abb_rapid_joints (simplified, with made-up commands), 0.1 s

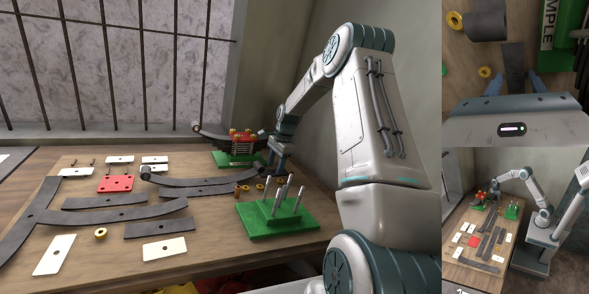R joints 22 44 5 88 -4 48 -108, 605 -182 42, 0 0 -100, 100 5 0, 57. Torso joints 495. Base. Camera -32 256 462, 86 -27 -44, -25 -96 11
MoveAbsJ [21.7,44.0,4.7,88.4,-4.2,47.9,-108.1], v10, fine, tool0;
g_MoveTo 56.9;
Set_torso [494.8];
Set_base [0.0,0.0,0.0];

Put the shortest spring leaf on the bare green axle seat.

MoveAbsJ [21.7,44.7,4.7,89.0,-4.3,46.6,-107.9], v80, fine, tool0;
Set_base [-0.1,0.0,0.0];
